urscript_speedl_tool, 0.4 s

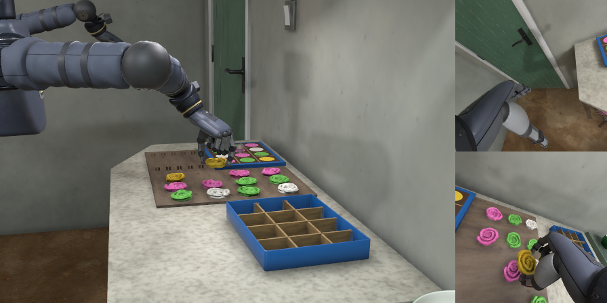R -28 353 1327, -1 100 6, 97 2 -25, 33, tips 15 13 124, 15 76 125, 6 45 63, -10 43 56, -22 42 51. L -390 170 1908, 0 100 0, -68 0 -73, 96, tips 15 12 123, 21 -106 124, 4 -106 125, -13 -107 122, -28 -104 102. Base. Camera 436, 0 24 97, 100 0 0

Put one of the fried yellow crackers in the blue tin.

speedl(in_tool([-0.194, 0.115, -0.017, 0.07, 0.13, -0.06]), a=5) # right
rq_move(209) # right
set_thumb([0.000, 0.000, 0.000]) # right
set_index([0.000, 0.000, 0.000]) # right
set_middle([0.000, 0.000, 0.000]) # right
set_ring([0.000, 0.000, 0.000]) # right
set_little([0.000, 0.000, 0.000]) # right
speedl(in_tool([0.000, 0.000, 0.000, 0.00, 0.00, 0.00]), a=5) # left
rq_move(0) # left
set_thumb([0.000, 0.000, 0.000]) # left
set_index([0.000, 0.000, 0.000]) # left
set_middle([0.000, 0.000, 0.000]) # left
set_ring([0.000, 0.000, 0.000]) # left
set_little([0.000, 0.000, 0.000]) # left
set_base([0.000, 0.000, 0.000])
